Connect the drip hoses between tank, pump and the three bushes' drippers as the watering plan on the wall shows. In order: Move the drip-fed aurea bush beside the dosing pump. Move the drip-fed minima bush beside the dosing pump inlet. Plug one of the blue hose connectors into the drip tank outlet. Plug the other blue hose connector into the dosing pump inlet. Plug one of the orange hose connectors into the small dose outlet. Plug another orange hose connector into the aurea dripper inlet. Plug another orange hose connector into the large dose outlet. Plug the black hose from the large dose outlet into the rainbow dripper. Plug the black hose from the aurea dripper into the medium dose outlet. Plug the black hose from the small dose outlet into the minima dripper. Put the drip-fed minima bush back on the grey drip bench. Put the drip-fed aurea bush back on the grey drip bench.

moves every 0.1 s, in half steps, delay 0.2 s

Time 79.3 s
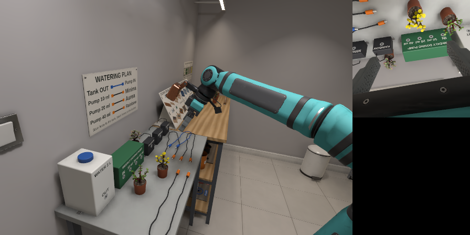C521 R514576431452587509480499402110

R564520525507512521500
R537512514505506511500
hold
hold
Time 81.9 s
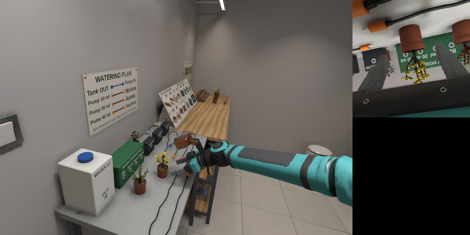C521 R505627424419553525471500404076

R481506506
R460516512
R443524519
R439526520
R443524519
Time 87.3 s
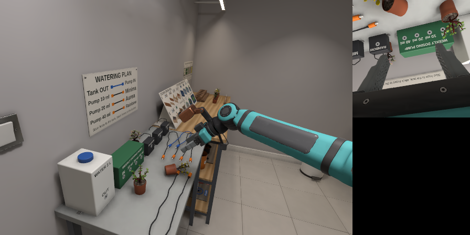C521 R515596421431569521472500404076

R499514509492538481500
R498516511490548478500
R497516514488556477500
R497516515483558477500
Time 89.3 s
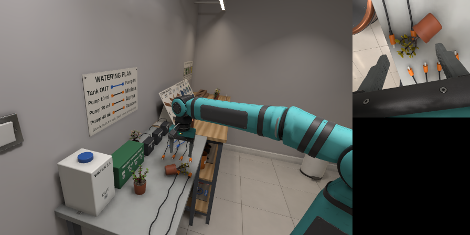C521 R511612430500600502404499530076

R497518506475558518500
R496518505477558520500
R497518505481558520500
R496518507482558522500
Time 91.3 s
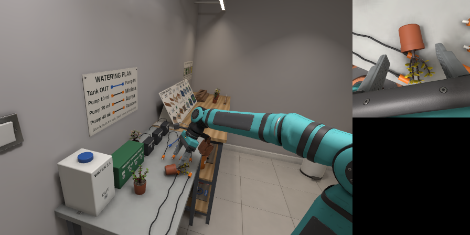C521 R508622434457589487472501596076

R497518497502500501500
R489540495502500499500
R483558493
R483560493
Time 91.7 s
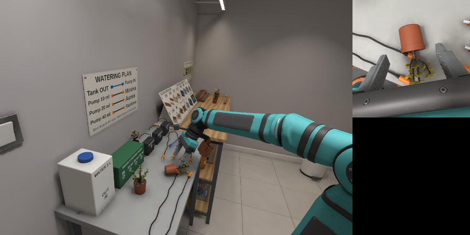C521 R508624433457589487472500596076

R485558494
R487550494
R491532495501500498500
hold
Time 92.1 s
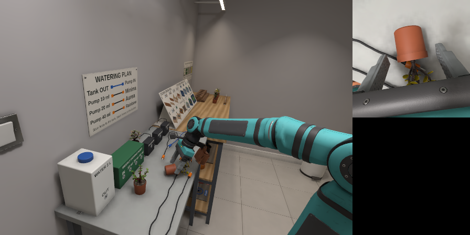C521 R505635432458590488472500596076

hold
R502498499
hold
R502498499500500500462
hold
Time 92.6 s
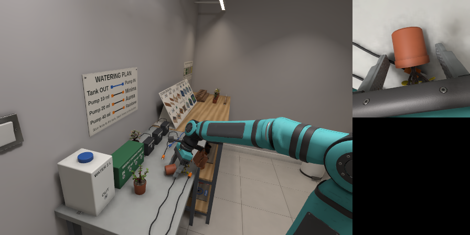C521 R504638432459590488472500596076

hold
hold
R502494499
R502470499
R500440500
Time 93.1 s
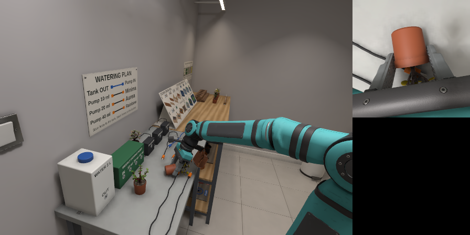C521 R504638432459590488472500596051

R500412500502498501500
R498400499501494496500
R491412502506484485500
R484432505510474474500
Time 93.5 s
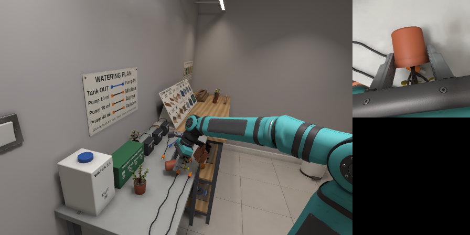C521 R503630432459590488472500596050

R478452508513466467500
R477464510516462463500
R476468509521462463500
R475470509523462465500
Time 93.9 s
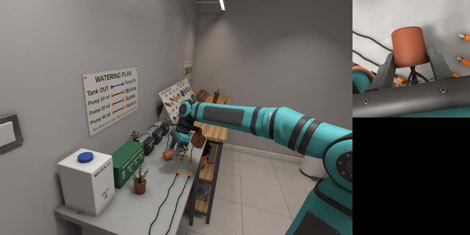C521 R501617433473596488459499591050

R476468509525462466500
R475468507527462468500
R475468509529462469500
R474468509531462471500
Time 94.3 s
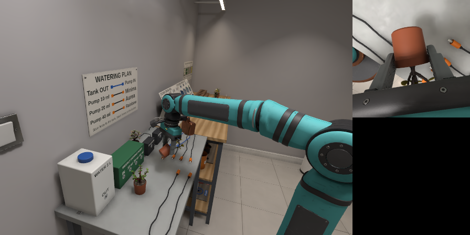C521 R496612435497600498438500579050

R475470508533460473500
R474468507534460475500
R475468507536462477500
R472468509537462480500
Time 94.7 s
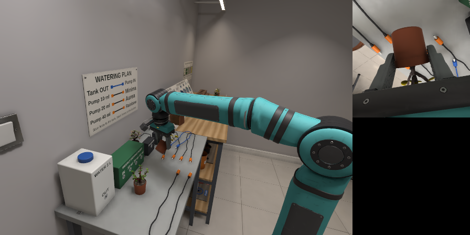C521 R491606437514597518421500561050

R473468509540462481500
R472470507539462484500
R465474509538462488500
R454478513537462491500
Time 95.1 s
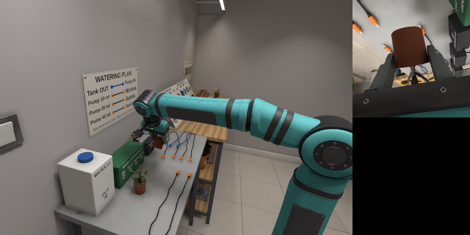C521 R486601439520588544408500540050

R437488519536464493500
R420498526534464496500
R404506532530462498500
R397508533528462500500
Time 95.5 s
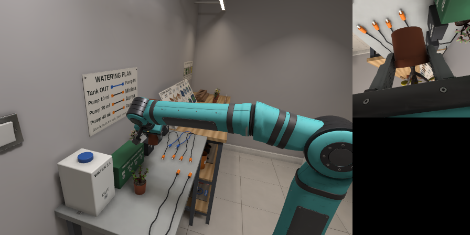C521 R480598441514575564402501521050

R402510531526466502500
R414510527524470504500
R439518520518478503500
R463526513512486503500
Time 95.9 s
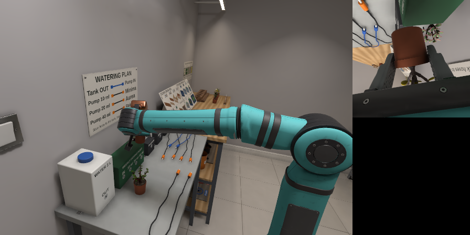C521 R460599447497560580400501496050

R483532506
R494532501
R500522498
R502510498
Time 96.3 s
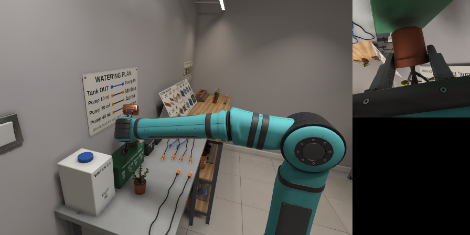C521 R451603450488553584401500485050

hold
hold
R502498498500500500500
hold
hold
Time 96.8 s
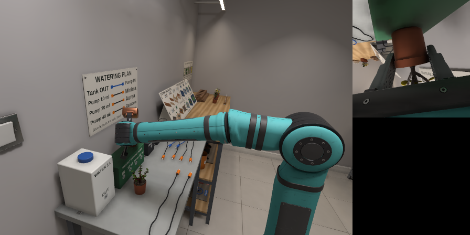C521 R451606450487552585401500485050

hold
R502496498500500500500
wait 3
R502496498500500500525
hold
hold
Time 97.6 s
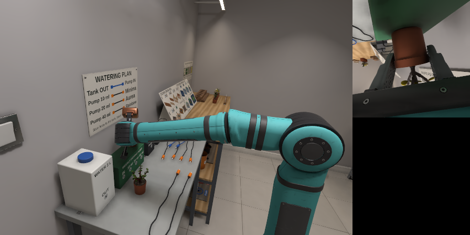C521 R451606450487552585401500485050

R502498498
R503498492
R506494471494500501500
R513490441492500501500
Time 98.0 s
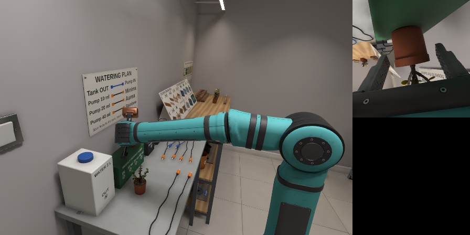C521 R451606450487552585401500485075

R524480409490498499500
R539476389490490499500
R564480388494478499500
R589490397496466499500
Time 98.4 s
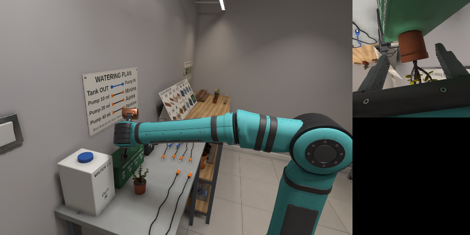C521 R453604439487555582401500484075

R605496408500460500500
R611500412500456500500
R610504413502454501500
R608508413502452501500
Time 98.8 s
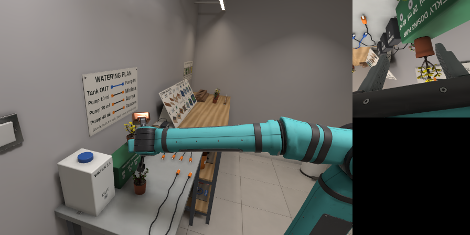C521 R469602421471557577406500465075

R594516415501448503500
R576524424501444503500
R540532445499444502500
R510536464499446502500
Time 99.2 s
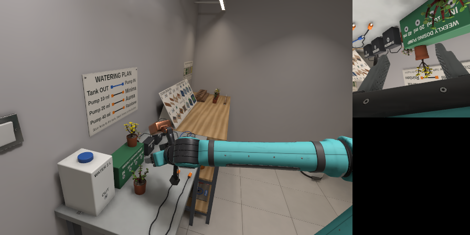C521 R487604405449555566421501438075

R488536481500454503500
R481534490500460503500
R480530492501466502500
R486528492501468502500
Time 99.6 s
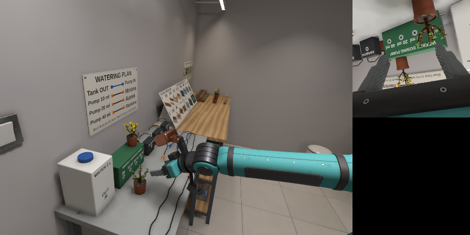C521 R489611399430555546445500417075

R491528489501470502500
R501526484501472502500
R509524481501474502500
R511514483501482502500
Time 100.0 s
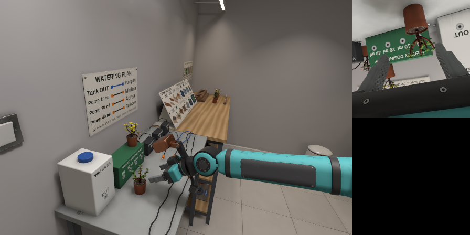C521 R486617397422554532462500408075

R506506492499490503500
hold
hold
hold
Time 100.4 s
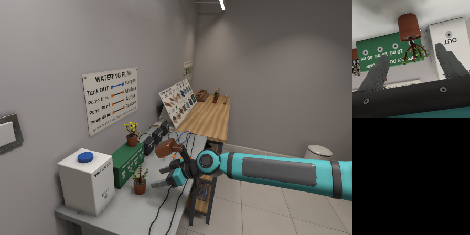C521 R488619395419553524471500404075

R485512506
R466526512
R449540517
R441542519
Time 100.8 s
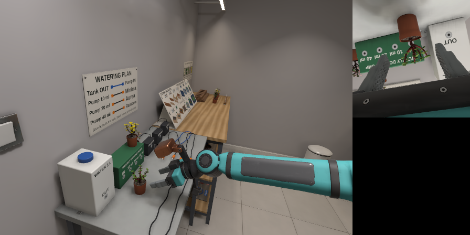C521 R486620395419553524472500404075

R441544518
R441542518
R447540518
R456534515
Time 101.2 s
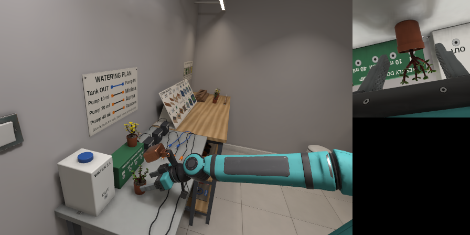C521 R477627398419553524472500404075

R473520508
R488508503
hold
hold
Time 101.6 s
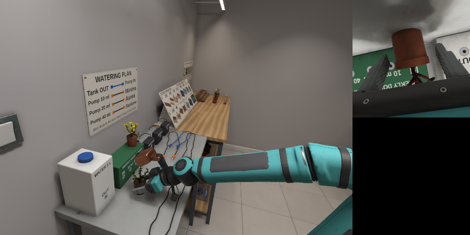C521 R468634401419553524472500404075

hold
R502496499500500500464
hold
hold
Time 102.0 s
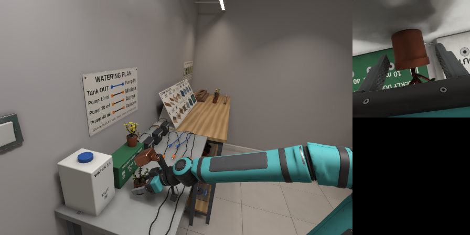C521 R468634401419553524472500404075

R502498499
R502494499
R502468499
R500438500
R497406503
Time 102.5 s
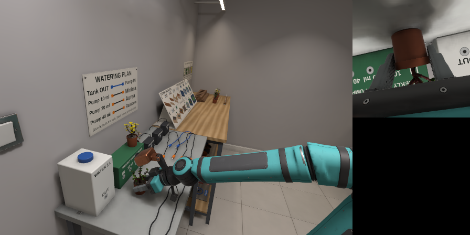C521 R468634401419553524472500404051

R490388509
R481380514
R469384522
R446404530
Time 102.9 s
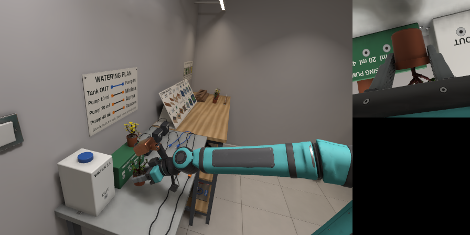C521 R467620401419553524472500404051

R425430541
R404460549
R398482551
R411500545
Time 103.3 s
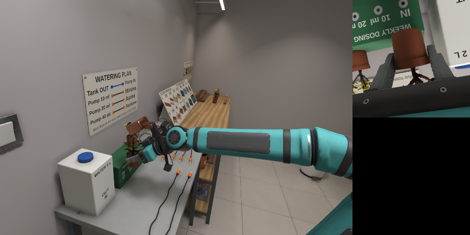C521 R461604405419553524472500404051

R431510535
R458522521
R480530510
R495526504
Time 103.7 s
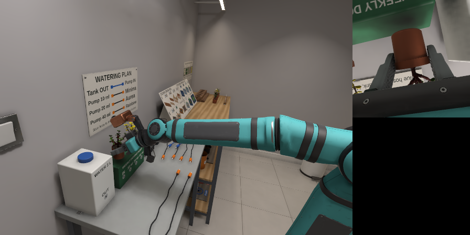C521 R442602415419554524472500404051

R502512499
hold
hold
hold
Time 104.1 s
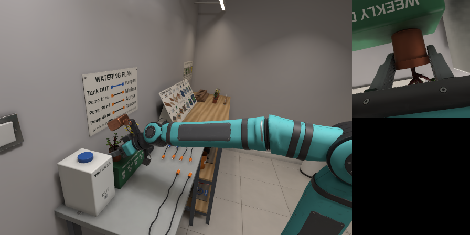C521 R439607416419553524472500404051

R502500499502500499525
hold
R502498499
hold
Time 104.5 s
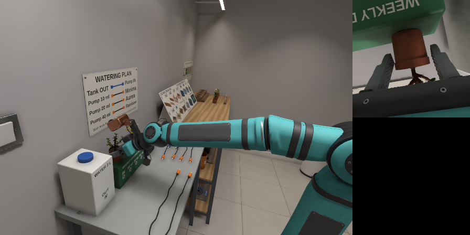C521 R439607416419553524472500404071

R517492495
R542486486499500496500
R576480484498498492500
R605478490497492490500
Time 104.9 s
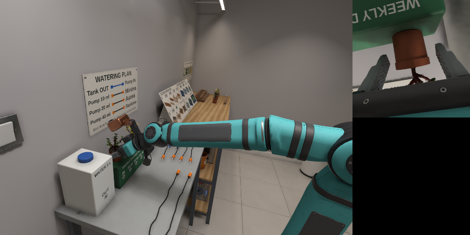C521 R440607416419553524472501404076

R611488516497484490500
R593504549498474492500
R570518575499466496472
R562526593500460498500
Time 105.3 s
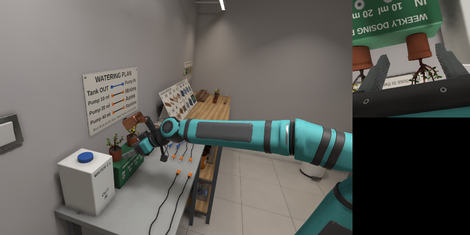C521 R458604416421558519478501403076

R566526603500458498500
R572528612500454498500
R574530617500452498500
R576532620500450498500
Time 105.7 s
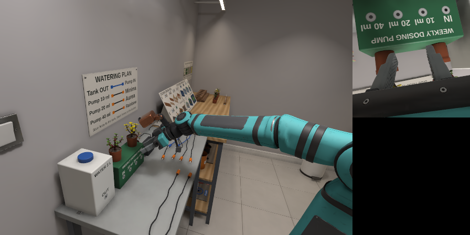C521 R469608432419559499502501400048

R577532621501450496500
R579532621499450496500
R579534621499450496500
R581534620499450497500
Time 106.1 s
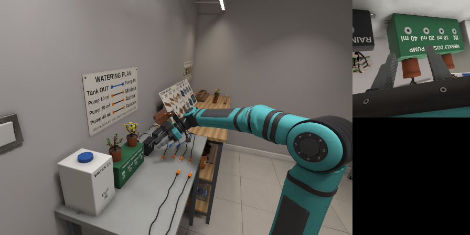C521 R483614454424560475532501405048

R580534621501450498500
R579534620502450497500
R577534619502450497500
R568530601500456497500
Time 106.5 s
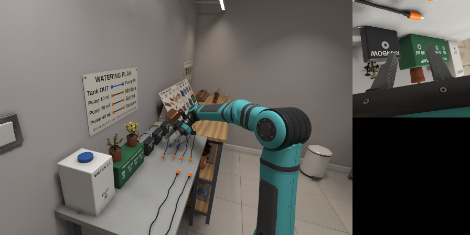C521 R497620475436561454559501419048

R555524583500466497500
R534514550500478497500
R518506524
hold
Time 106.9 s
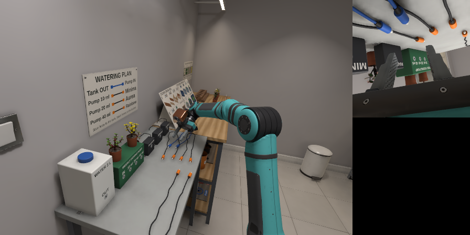C521 R508625493450562440577500436048

hold
hold
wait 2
E500506
E500527
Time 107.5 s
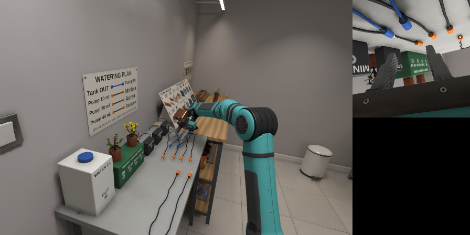C521 R509626495452563439579500438048

E500557
R502496499 E500582
E500590
E500575
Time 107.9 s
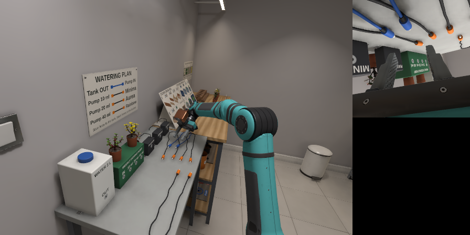C521 R509626495452563439579500438048

hold
hold
hold
hold
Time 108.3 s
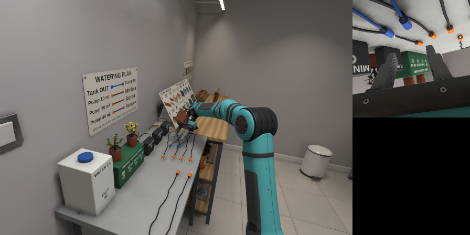C521 R509626495452563439579500438048

hold
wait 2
R503516498501502502484
R502534496503504500500
R503548498502504499500
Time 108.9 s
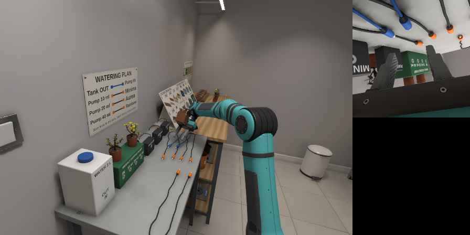C521 R509626495452563439579500438047

R502550499
R502546499
R502538499
R502522496
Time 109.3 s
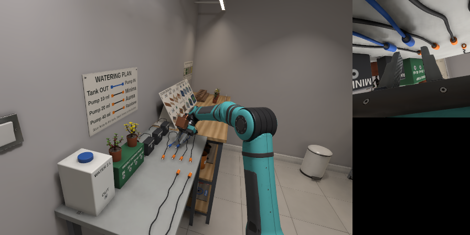C521 R509635495451563440577500437032

hold
R502500499
hold
hold
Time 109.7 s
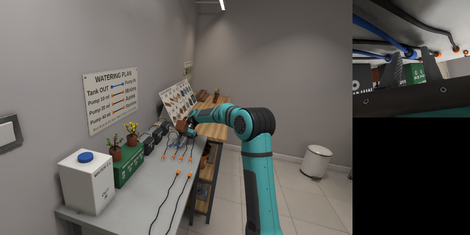C521 R509639494451564440577500437032

R502496499500500500468
hold
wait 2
R503484497501502502500
R503460497501504502500
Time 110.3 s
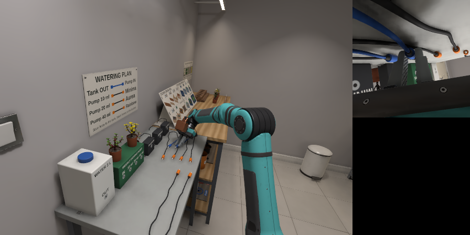C521 R509639494451564440577500437014

R503424497500506500500
R502392499500510500500
R500368500500512500500
R497352500500514503500
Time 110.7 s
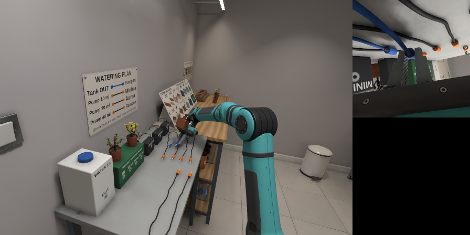C521 R510633494450564441576500435013

R496346501499516501500
R494344503497518503500
R493342504497520503500
R492344506499522504500
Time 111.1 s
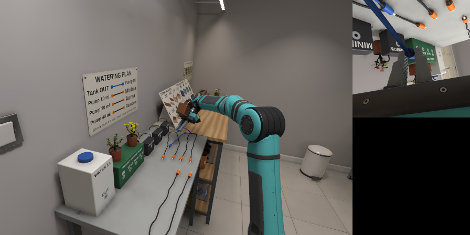C521 R509609495445564446570500429013

R492344506499522504500
R491342505499522504500
R491342506498524503500
R491342506498524503500
